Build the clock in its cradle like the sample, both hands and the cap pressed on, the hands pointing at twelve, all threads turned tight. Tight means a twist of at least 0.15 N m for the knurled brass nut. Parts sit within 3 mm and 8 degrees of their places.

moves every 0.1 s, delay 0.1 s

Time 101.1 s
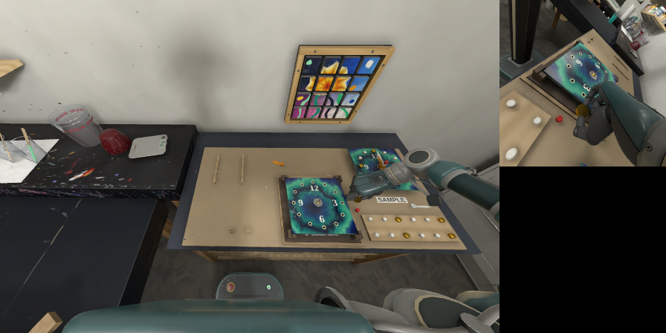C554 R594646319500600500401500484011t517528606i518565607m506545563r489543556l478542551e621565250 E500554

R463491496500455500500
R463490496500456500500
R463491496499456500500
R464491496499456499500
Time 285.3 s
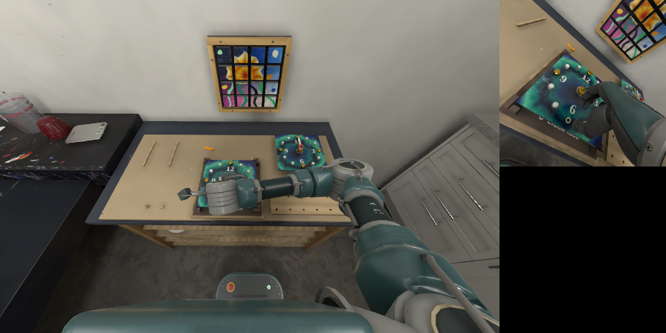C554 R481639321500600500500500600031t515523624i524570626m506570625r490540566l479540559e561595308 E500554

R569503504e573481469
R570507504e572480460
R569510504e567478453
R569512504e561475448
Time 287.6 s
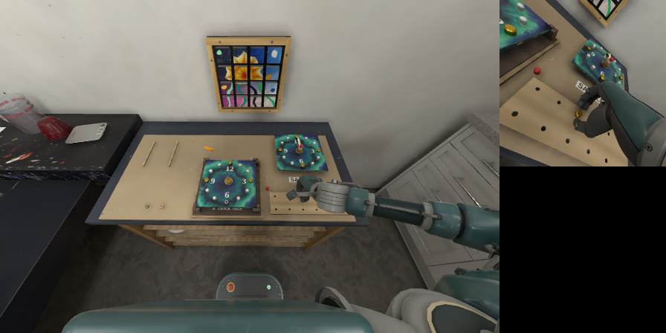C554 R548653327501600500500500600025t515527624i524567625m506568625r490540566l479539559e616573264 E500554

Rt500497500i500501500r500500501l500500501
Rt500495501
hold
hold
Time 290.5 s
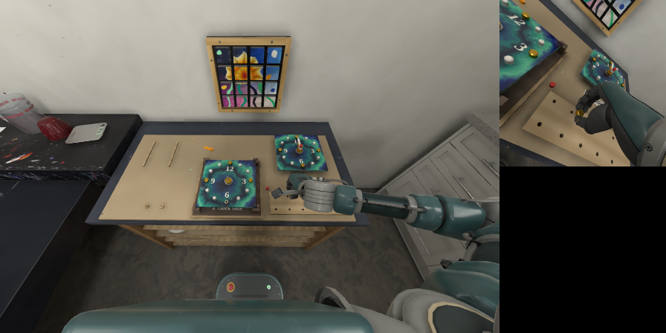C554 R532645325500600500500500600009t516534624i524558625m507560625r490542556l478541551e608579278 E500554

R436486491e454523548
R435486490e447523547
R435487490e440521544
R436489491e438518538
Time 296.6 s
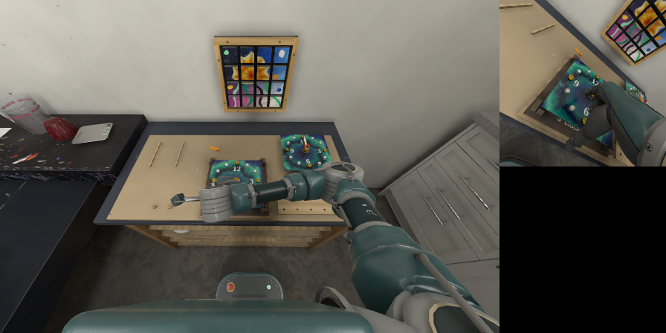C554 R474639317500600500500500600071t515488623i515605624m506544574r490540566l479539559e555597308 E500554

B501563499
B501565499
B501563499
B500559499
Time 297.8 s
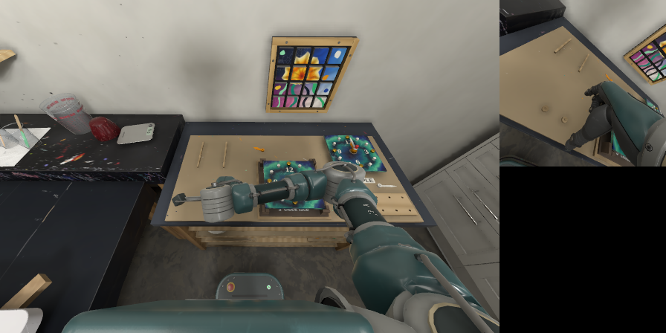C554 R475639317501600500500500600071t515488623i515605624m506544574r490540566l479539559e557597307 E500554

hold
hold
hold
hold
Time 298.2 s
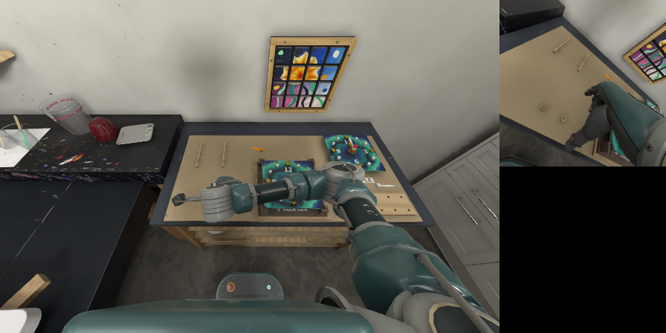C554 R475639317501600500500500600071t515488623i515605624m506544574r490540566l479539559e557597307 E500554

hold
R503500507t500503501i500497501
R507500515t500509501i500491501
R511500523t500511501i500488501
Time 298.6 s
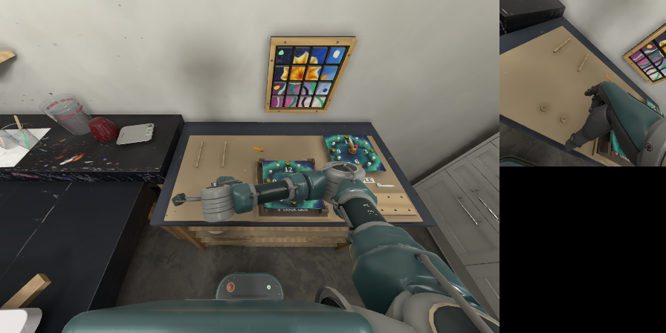C554 R476639318500600500500500600070t515488623i515604624m506544574r490540566l479539559e558597307 E500554

R513500526t500511500i500488497
R515500530500499500500t500509497i500488490e520488499
R517501533t500511491i501487483e521487499
R518501536t500513483i501490486e520488498
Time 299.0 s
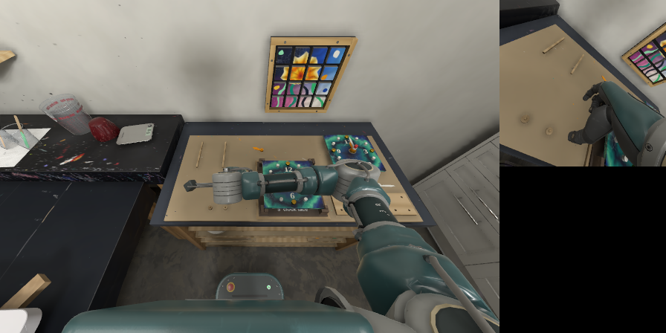C554 R481640329501600500500500600047t515503624i515586621m506544574r490540566l479539559e565593307 E500554

R518500536i501490493e518490498
R517500536t501510491i501491498e516490498
R517501536501499500500t501510497i500495500e514491498
R518500537t500501499i500498499e513491498
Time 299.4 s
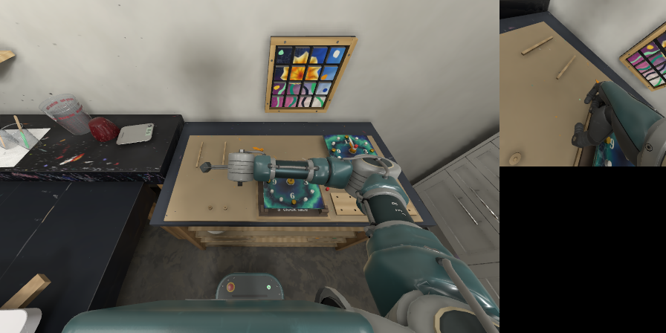C554 R489640346501600499499501600023t516519607i517570608m506544574r490540566l479539559e573588306 E500554

R518500536t500502499i501496499m500500498r500500498l500500499e511492498
R518500536t500501500i500499500m500500501r500500499l500500501e508492499
R518501536m500500501l500500501e506493500
R518500536501499501500i500500501r500500501e505494500
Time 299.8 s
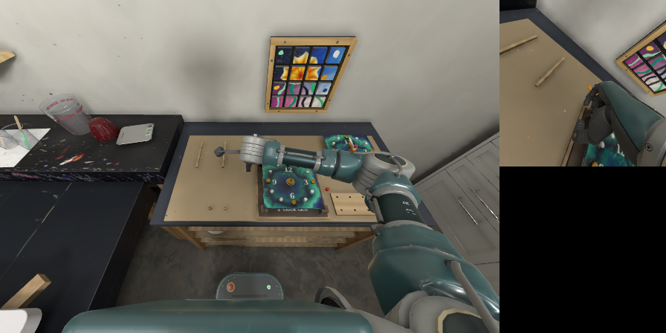C554 R496641359501600500498500600018t516522606i517568607m506544573r490540565l479539559e576585306 E500554

R518500536t500503499i500496499m500500498r500500499l500500499e503495501
R518500536t501502500i500501500m500499500r500500501l501500500e500495502
R517501536i500502500m500500501e497496503
R517502534m500500501r500500501e495496504
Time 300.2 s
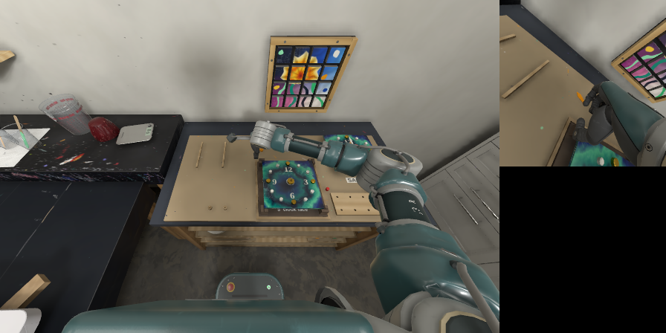C554 R505641376500600500497500600015t517525606i517568607m506543574r490540566l479539560e576582307 E500554

R516505531
R512512523
R507518516
R504521509
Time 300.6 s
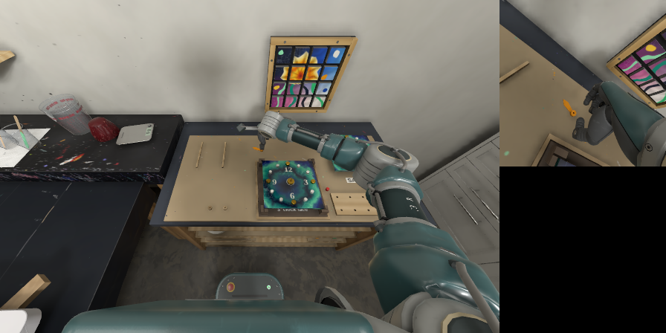C554 R511645388500600500497500600016t517525606i517569607m506543574r490540566l479539560e573583308 E500554

R503519506
R501514504
R501510502
R500505501500499500500
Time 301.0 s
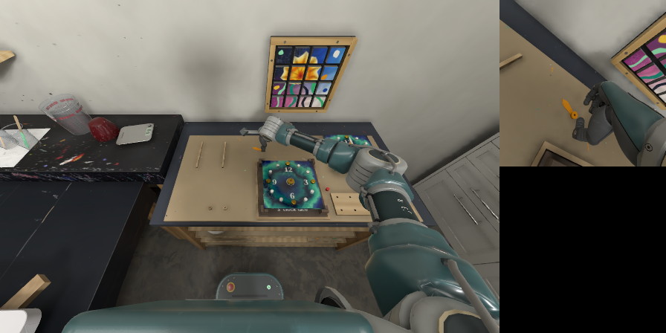C554 R512651391500600500497500600016t517525606i517569607m506543574r490540566l479539560e571586308 E500554

hold
R499499499
hold
hold
hold
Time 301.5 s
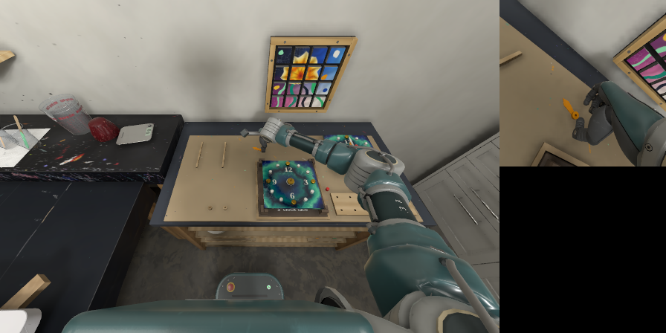C554 R512653391500600500496500600016t517525606i517569607m506543574r490540566l479539560e571586307 E500554

hold
R500499499
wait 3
R499505498500502500500
R499511497500503500500
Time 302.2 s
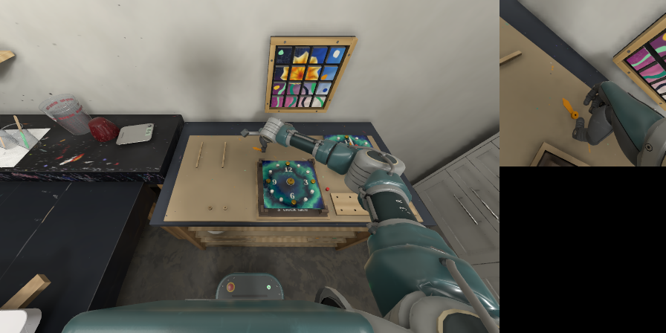C554 R512653391500600500497500600016t517525606i517569607m506543574r490540566l479539560e571587307 E500554

R499515497
R500515498501501500500
R499513498
R499510498
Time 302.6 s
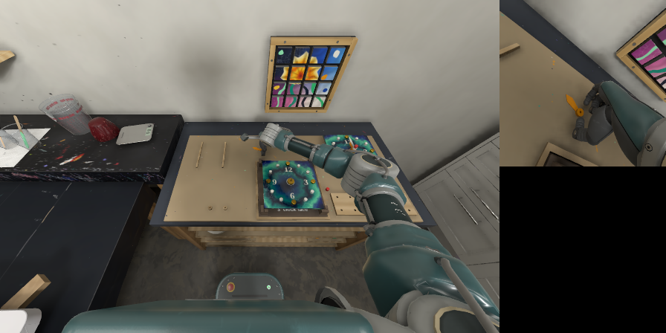C554 R513660390500600500499500600016t517525606i517569607m506543574r490540566l479539560e570590306 E500554

R499505499
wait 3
Rt499500500
hold
hold
R499499499t500505500i500496501
R499498499
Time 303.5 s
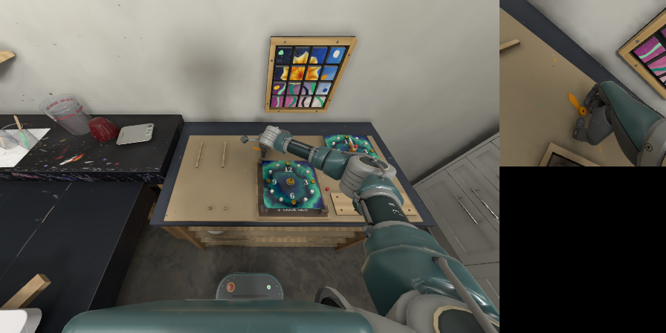C554 R513661391500600500499500600016t517525606i517569607m506543574r490540566l479539560e569590306 E500554

Ri501495500e499496503
R499499498i501495500
Rt500501500i500495500
Rt500502500i500495500
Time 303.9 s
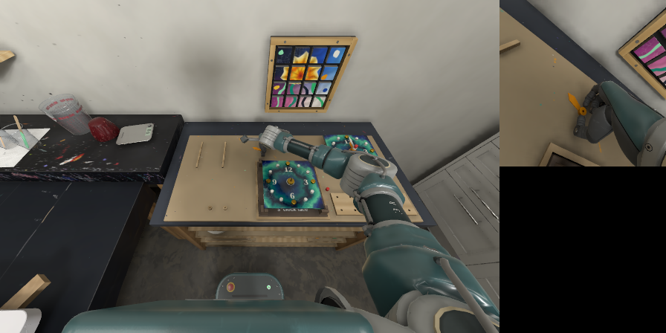C554 R512660390500600500499500600008t517530606i518564608m506543574r490540566l479539560e569589307 E500554

Rt500503500i500495500
Rt501503500i501495500
Rt501500499i501498499r500500499l500500499
Rt501503498i501496497m500500498r500500498l500500498
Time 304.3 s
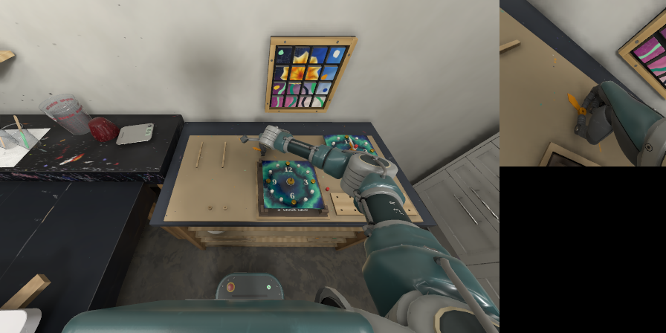C554 R512660390500600500499500600004t517532607i518559609m506543574r490540566l479539560e569589307 E500554

Rt501507496i501494495m500500497r500500497l500500497
Rm500500497r500500497
Rt500507497i501492496m500500497r500500497l501500497
Rm500500497r500500497
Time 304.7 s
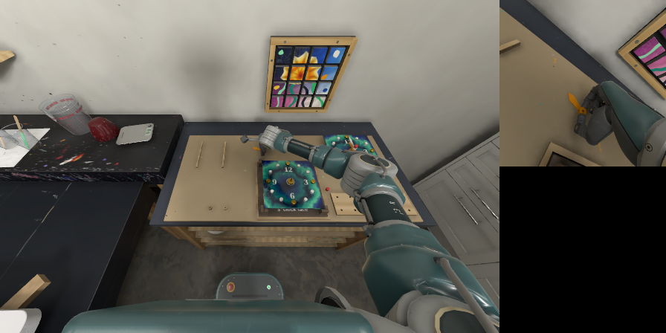C554 R512660390500600500499500600003t518533606i518559607m506543571r490540563l479539557e569589307 E500554

Rm500500497r500500497l501501498
Rm500500497r500500497l500500498
R499499499
R499497499i502491496m500500497r500501498l500500498
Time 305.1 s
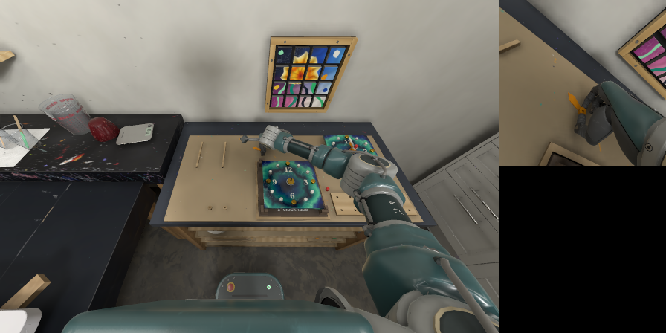C554 R512660390500600500499500600003t518533606i518559608m506543568r490540560l479540554e569589307 E500554

R499495499
R499492499
R500490498500501499500m500501498r499501499l500501499
R502486494500504499500
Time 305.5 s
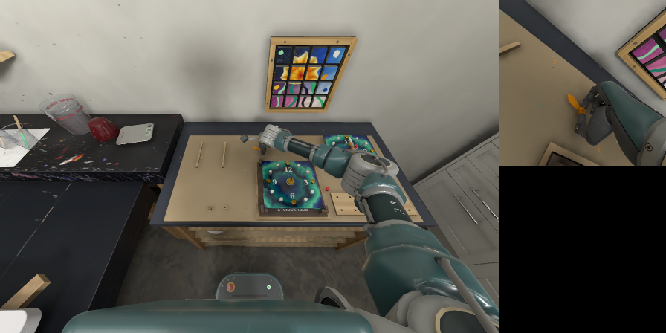C554 R512659390500600500499500600003t518533606i519559608m506543565r491541558l479540552e570589307 E500554

R504482487500507500500
R509477479500512500500m500501499r500501499l500501499
R513474471499516500500
R519476460499524500500
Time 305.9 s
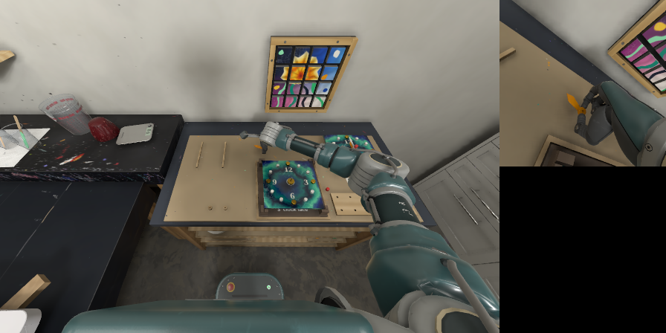C554 R515650385500600501512499599004t518533606i519559608m506545563r490542557l478541551e577586305 E500554

R524482449499530500500e522499487
R527486442499535500500e521501486
R528487441499536499500e517504486
R527489443499535499500e514507486
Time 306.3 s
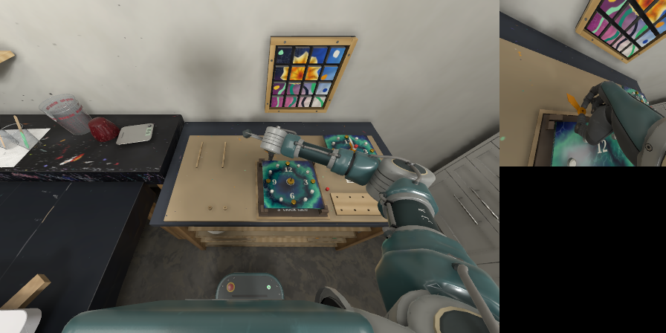C554 R524643367499600501547500588004t518533606i519559608m506545563r490542556l478541551e584586300 E500554

R525491447499532499500e512508486
R521492454499528500500e510507488
R517494462499523500500e509502491
R512497473498517499500e506498496
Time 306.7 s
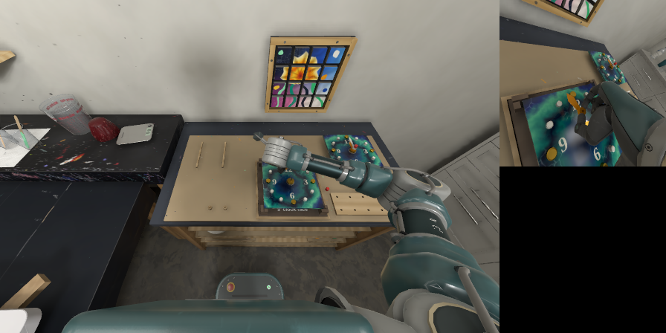C554 R535639345499600501583500556004t518533606i519559608m506545563r490542556l478541551e590589294 E500554

R508498482498511499500e505491500
R503499490499506500500e503491502
hold
hold
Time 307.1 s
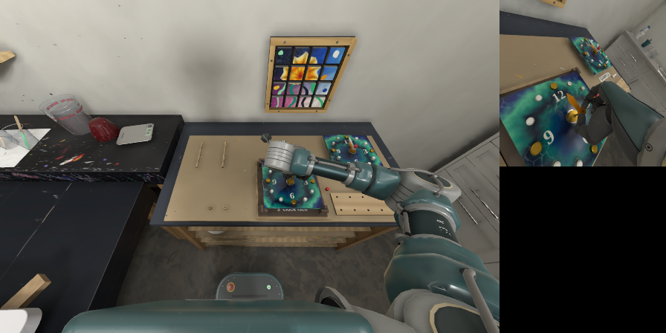C554 R539638338500600500590500544004t518533606i519559608m506545563r490542556l478541551e592586294 E500554

hold
hold
R500501498500504499500e499496503
R500503498500507500500e498492506
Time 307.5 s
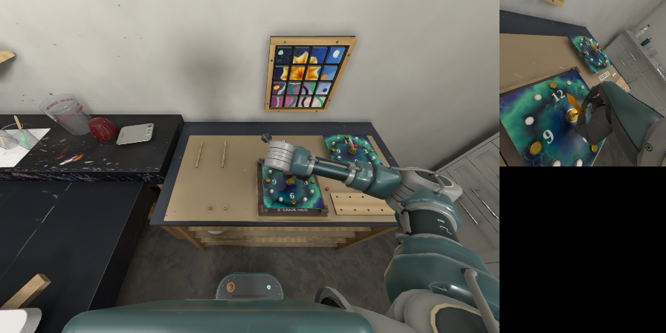C554 R539638338500600500591500542004t518533606i519559608m506545563r490542556l478541551e591586294 E500554

R499504498500506500500e498491506
R499503499e499493504
R499503499e500494503
R499504499e501494502
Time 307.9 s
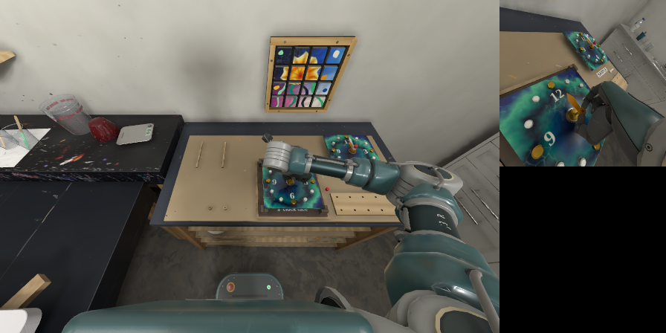C554 R539640338500600500593500537004t518533606i519559608m506545563r490542556l478541551e591583296 E500554

R499503499e501494502
R499502499e500494502
R499501499
hold
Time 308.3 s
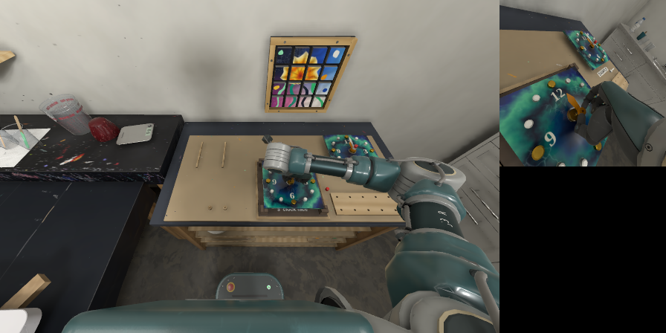C554 R539641338500600500593500537004t518533606i519559608m506545563r490542556l478541551e591581297 E500554

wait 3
R499501499
R499503499
R499505499
R499505499
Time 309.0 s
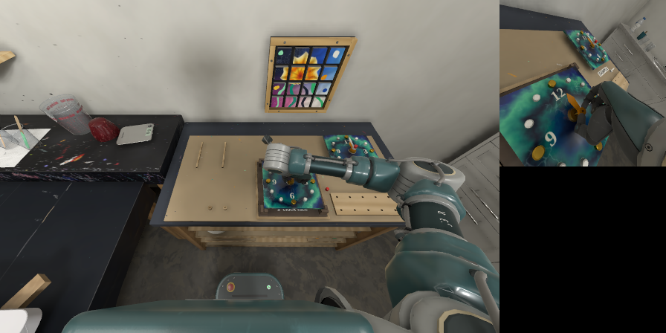C554 R539642338500600500593500537004t518533606i519559608m506545563r490542556l478541551e591581297 E500554

R499506499
R499506499
R499505499
R499505499
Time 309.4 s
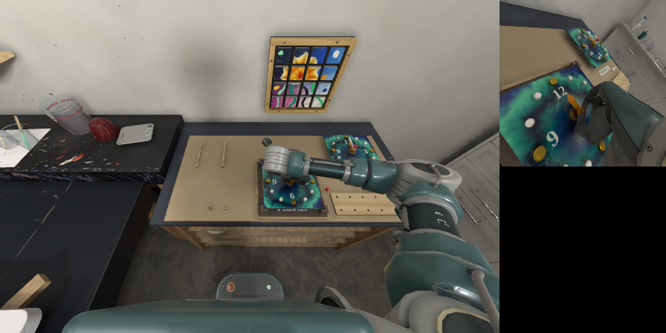C554 R539645338500600500593500537004t518533606i519559608m506545563r490542556l478541551e590583297 E500554

hold
hold
hold
Rt500504498i500495497r500501500
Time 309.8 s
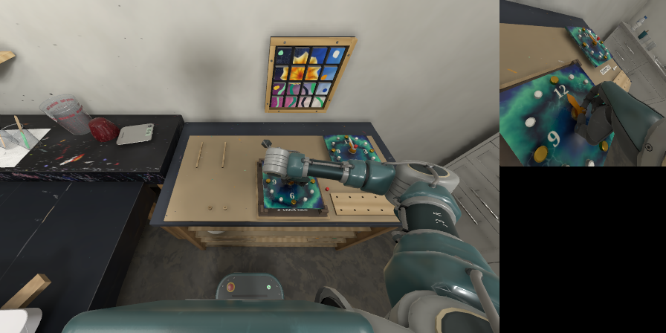C554 R539646338500600500593500537004t518533606i519559608m506545563r490542556l478541551e590583297 E500554

Rt500501500i500499500r500500499
R500498499t500499500i500501500r500499500
Rt500498500i500502500r500499500
R499499499t500497500i500502500
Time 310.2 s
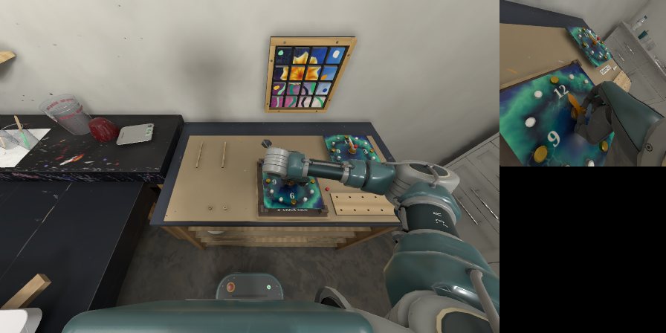C554 R539646338500600500593500537005t518532607i519560609m506545563r490542556l478541551e590583297 E500554

Rt500497500i500503500r500501500
Rm500500501r500500501l500500501
Rt500500499i500502499m500499505r500500503l501498503
R499497499t500501500i499501499m500499506r500499503l501498505
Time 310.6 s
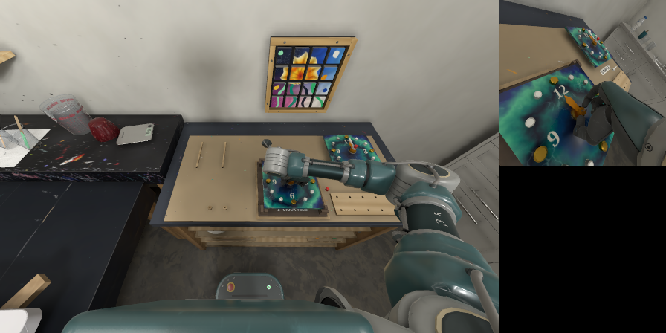C554 R539646338500600500593500537010t518529607i518563609m506545563r490542557l478541552e590583297 E500554

R499494499m500500506r500499507l500499503
R498495500m500500506r500499505l500500502
Rm500499505r500500504l500500502
R498499500m500500502r500500502
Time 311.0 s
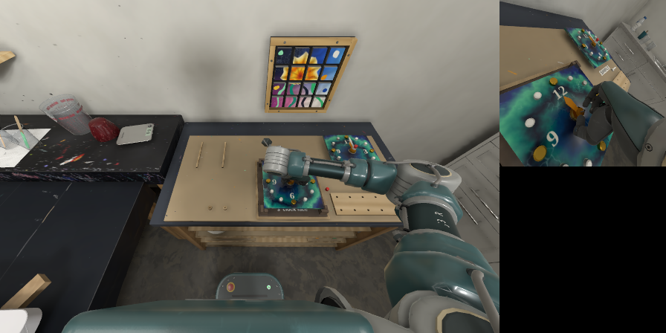C554 R539645338500600500593500537009t518530607i518564608m506544571r490540563l478540555e590583297 E500554

R499498500m500500502r500500502l500500502
hold
Rl500500502
hold
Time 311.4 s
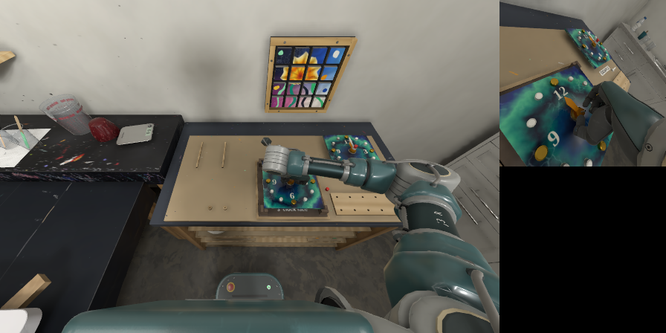C554 R538644338500600500593500537009t518530607i518564608m506544574r490540566l478539559e590583297 E500554

Rl501500501
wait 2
R499498499t500505500i501495500
R498496499
Ri501495500
hold
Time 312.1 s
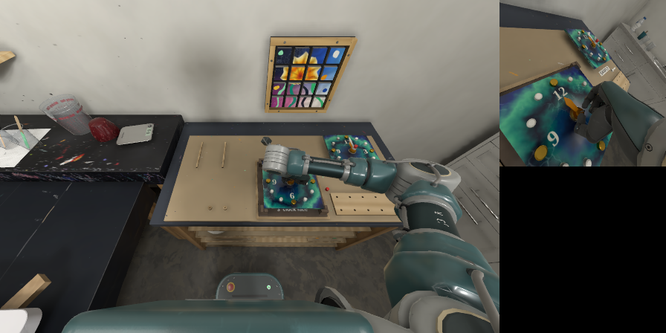C554 R538643338500600500593500537003t518534607i518560608m506544574r490540566l479539559e590582297 E500554

Rt500501500i500499500
R499500499t500498499i500499499
R499501499t500502498i500495498m500500498r500500499l500500499
R499502499t500499500i500499500m499500500r499500500l500499500
R499502499t500503499i500498499m500500499r500500499l500500499
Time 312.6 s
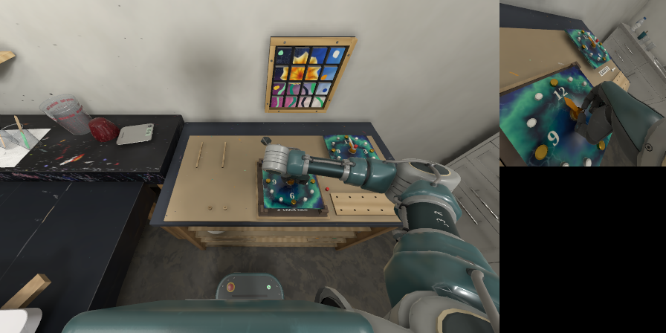C554 R538644338500600500593500537001t518535606i519557607m506544574r490540566l479539559e590583297 E500554

R499502499t500500501i500502501m500500501r500500501l500500501
hold
R499501498
hold
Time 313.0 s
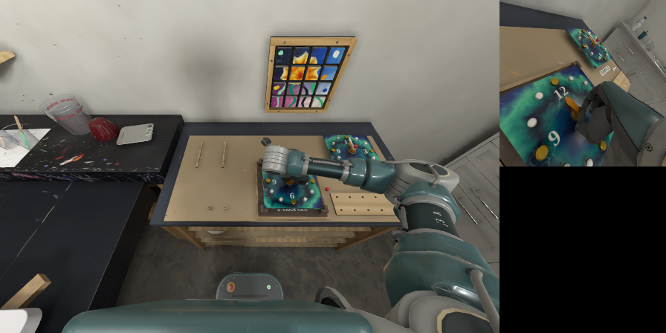C554 R538644338500600500593500537000t518536606i519558608m506544574r490540566l479539560e590583297 E500554

hold
R500500499
Ri499501500
hold
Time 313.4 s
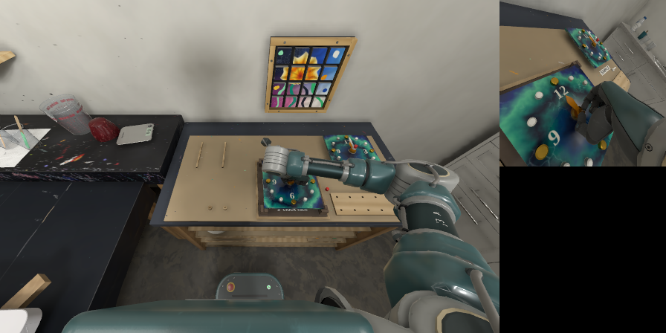C554 R538645338500600500593500537000t518536606i519558607m506544574r490540566l479539560e590583297 E500554

Ri499501501
hold
Rt499501500
hold
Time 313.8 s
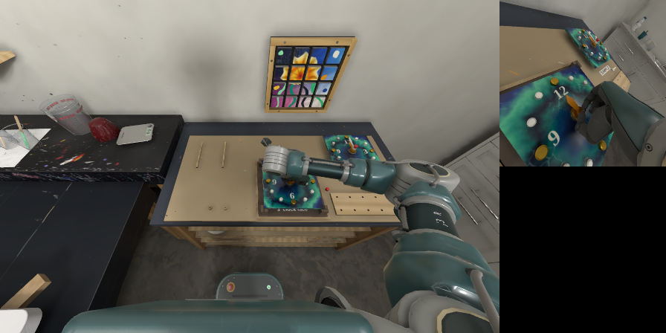C554 R538645338500600500593500537000t518535606i518558608m506544574r490540566l479539560e590583297 E500554

R499501499
R499503499
R499504499t500499500
R499505499t501499500
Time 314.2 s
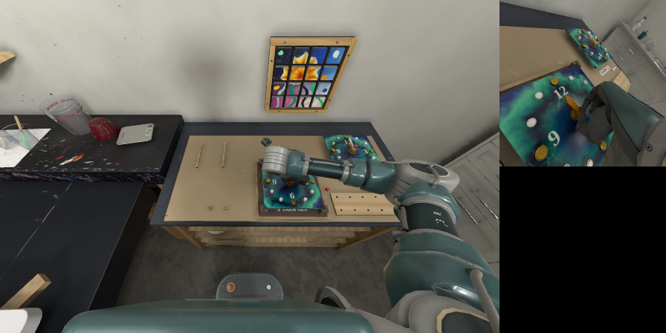C554 R538645339500600500593500537000t517536606i518558607m506544574r490540566l479539560e590583297 E500554

R499506499t501499501
R499507499i499502502
R499507499
R499508498t501499502
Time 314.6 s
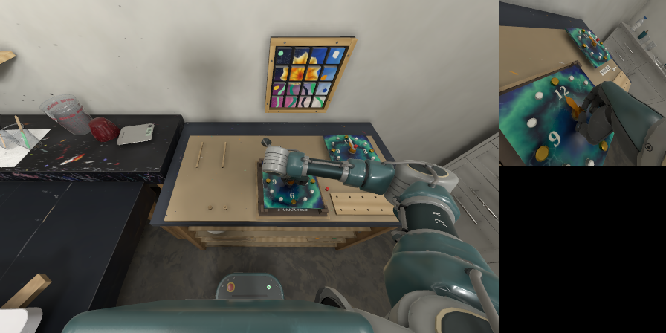C554 R538645339500600501593500537000t517536605i519557607m506544574r490540566l479539560e590584298 E500554

Ri499502503
Rt501500501i500500501r500500499
R499508499t501503500i500497500m500500498r500500497l500500498
Rt501504499i500496499m500500497l501500497
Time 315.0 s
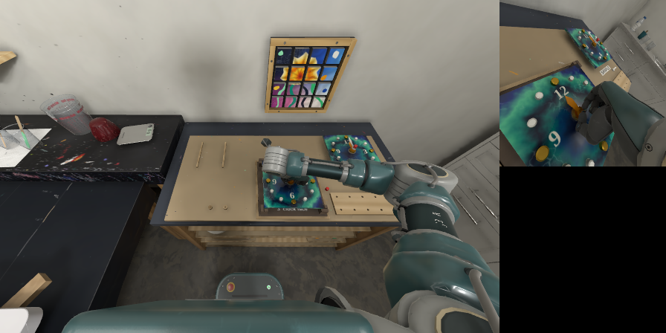C554 R539645339500600501593499537000t517536605i519557606m506544574r490540566l479539560e590584298 E500554

Rt501504499i501496499m500500497r500500497
Rm500500497r500500497l501501497
Rm500500497r500500497
R499506498t501502501i500499501l500500498
